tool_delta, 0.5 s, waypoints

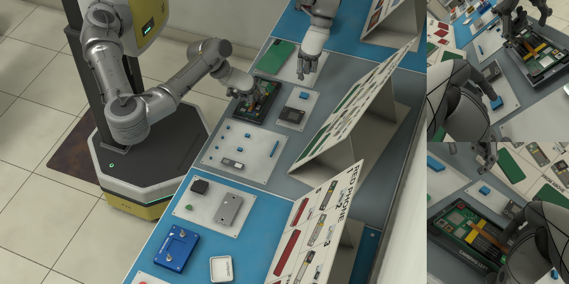R 15 1266 1194, 6 99 11, 94 -2 -33, 30, tips 14 19 122, 16 82 124, 7 47 80, -10 43 71. L 208 1236 1278, 0 100 0, 42 0 91, 39, tips 13 -13 128, 16 -88 130, 7 -47 80, -11 -43 72. Camera 1292, -5 78 63, 100 7 0

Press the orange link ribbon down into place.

R480492501500500500501t500500500i500500500m500500500r500500500 L500500500500500500500t500500500i500500500m500500500r500500500
